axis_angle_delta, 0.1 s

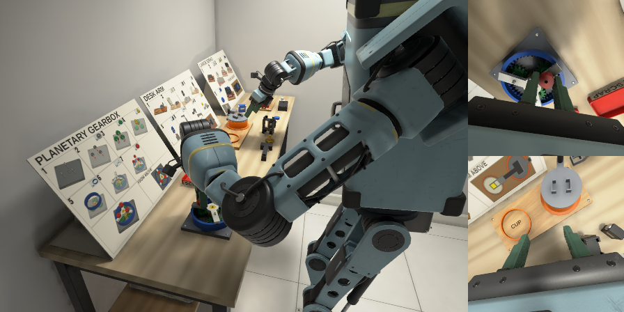R 407 -395 123, 46 -16 -87, -34 -94 -1, 60. L 426 162 59, -2 0 -100, 62 -78 -1, 25. Base. Camera 161 769 576, 23 -84 -49, -96 -27 0

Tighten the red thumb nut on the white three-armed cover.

right position: 0.0 0.0 0.0
left position: 0.2 0.1 0.0; rotation: -0.03 -0.01 -1.00 28.5; gripper: 1.2
